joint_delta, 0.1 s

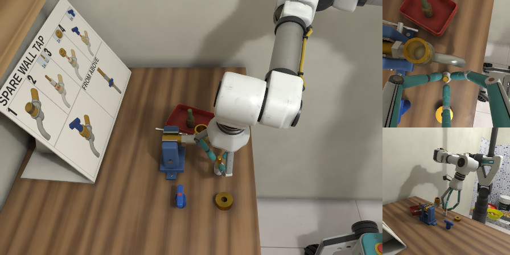R joints 98 17 -98 95 84 -98 -83, 623 -39 56, 9 -28 -96, -94 30 -17, 19, tips 0 -16 199, 14 8 199, -14 8 199. Torso joints 288. Base. Camera 634 507 777, 6 -67 -74, -100 -5 -4

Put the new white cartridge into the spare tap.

R502502490502499511501496t500502499i497498499m502498499 T499 B500500500
